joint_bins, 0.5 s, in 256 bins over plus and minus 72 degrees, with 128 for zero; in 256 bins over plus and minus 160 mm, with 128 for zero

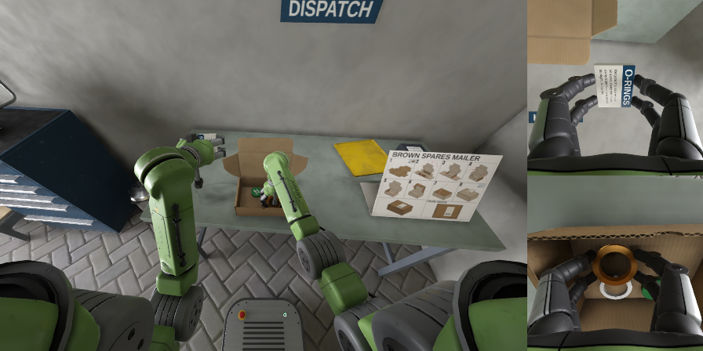R joints -19 2 61 40 46 -128 -25, 533 -47 40, 0 0 -100, 2 100 0, 51, tips 19 -33 146, 18 33 147, -18 35 146, -18 -36 146. L joints -6 -35 81 104 29 -107 -53, 536 173 376, 88 0 -47, 0 100 0, 49, tips 18 31 146, 18 -34 146, -18 -33 146, -18 32 146. Torso joints 741. Base. Head 0 50. Camera 110 0 733, 64 0 -77, 0 -100 0

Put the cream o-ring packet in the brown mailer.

129 131 123 126 127 132 125 108 128 117 130 129 143 131 129 144 131 129 114 131 128 128 128 128 128 128 128 69 128 128 128 128 128 128 128 128 128 128 128 128 128 128 128 128 128 128
